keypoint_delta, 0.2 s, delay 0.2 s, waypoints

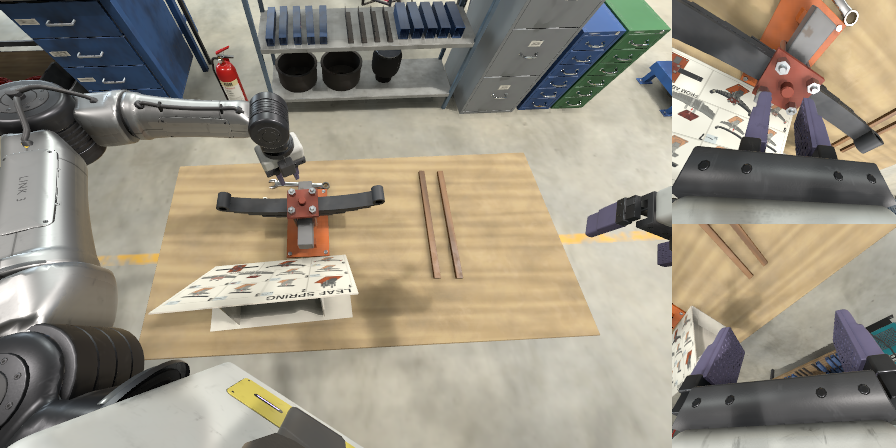R 463 357 120, 0 100 0, 89 0 -46, 94. L -124 515 345, 0 100 0, 89 0 45, 27. Base. Camera 1593, 0 93 38, 100 0 0

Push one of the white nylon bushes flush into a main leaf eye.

R500499499500501501500501501 L495577503502500494497500506 B500500500
